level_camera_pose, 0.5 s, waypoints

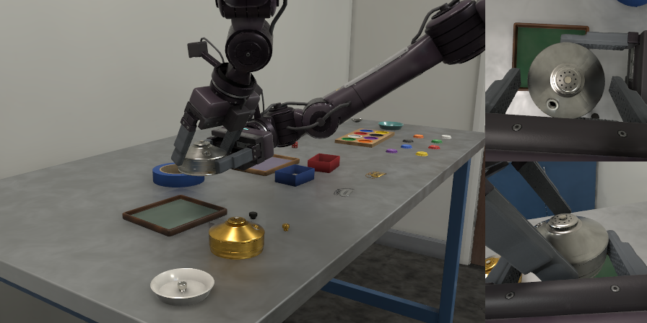R -66 227 876, -69 15 -71, -72 0 70, 84. L -65 208 870, -36 86 36, 70 -1 72, 99. Camera 1184, 0 25 97, 100 0 0
R483557469431515429428500570084 L484552468464586536570499572099

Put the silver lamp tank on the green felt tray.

R483557469431515429428500570074 L483555468464586537570499572099
